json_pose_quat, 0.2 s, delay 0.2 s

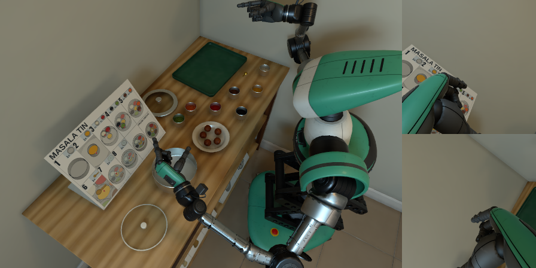R 400 -330 469, 90 44 4, 43 -87 -24, 72, tips 15 -12 123, 15 105 124, 6 44 75, -10 41 66, -21 39 59. L 597 163 261, 8 -100 1, -92 -8 -37, 72, tips 15 12 123, 15 -106 124, 6 -44 75, -10 -40 66, -21 -39 60. Base. Camera 432 633 999, 8 -58 -81, -99 -14 0
{"right": {"position": [0.400, -0.330, 0.469], "rotation": [0.248, -0.689, -0.072, -0.677], "gripper": 0.072, "thumb": [0.015, -0.012, 0.123], "index": [0.015, 0.105, 0.124], "middle": [0.006, 0.044, 0.075], "ring": [-0.010, 0.041, 0.066], "little": [-0.021, 0.039, 0.059]}, "left": {"position": [0.597, 0.163, 0.261], "rotation": [0.375, 0.415, -0.566, 0.606], "gripper": 0.072, "thumb": [0.015, 0.012, 0.123], "index": [0.015, -0.106, 0.124], "middle": [0.006, -0.044, 0.075], "ring": [-0.010, -0.040, 0.066], "little": [-0.021, -0.039, 0.060]}, "base": [0.000, 0.000, 0.000]}

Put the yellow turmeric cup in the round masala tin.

{"right": {"position": [0.402, -0.327, 0.469], "rotation": [0.247, -0.690, -0.072, -0.676], "gripper": 0.071, "index": [0.016, 0.106, 0.124], "middle": [0.006, 0.043, 0.075]}, "left": {"position": [0.598, 0.166, 0.260], "rotation": [0.376, 0.415, -0.565, 0.606], "gripper": 0.071, "index": [0.016, -0.106, 0.124], "middle": [0.006, -0.043, 0.075], "ring": [-0.010, -0.040, 0.067]}, "base": [0.032, 0.061, -0.121]}
